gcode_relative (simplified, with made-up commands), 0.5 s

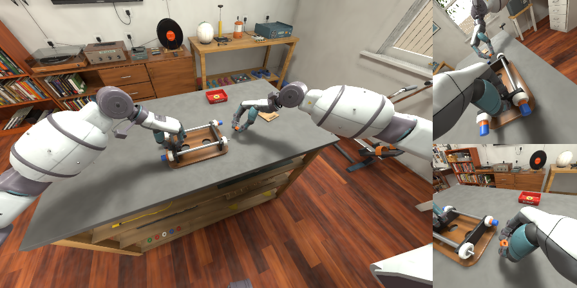R 682 -223 61, -21 52 -83, 96 26 -8, 12, tips 21 39 153, 34 72 155, 9 71 154. L 628 72 61, 0 0 -100, -14 99 0, 7, tips 22 -43 153, 30 -70 154, 5 -72 154. Camera 221 -16 519, 63 -14 -76, -22 -98 0

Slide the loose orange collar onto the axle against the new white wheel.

T1 G91 G1 X-21.1 Y5.8 Z0.9 A16.2 B9.4 C-5.1 S0.0
T2 G91 G1 X0.0 Y0.0 Z0.0 A0.0 B0.0 C0.0 S0.0
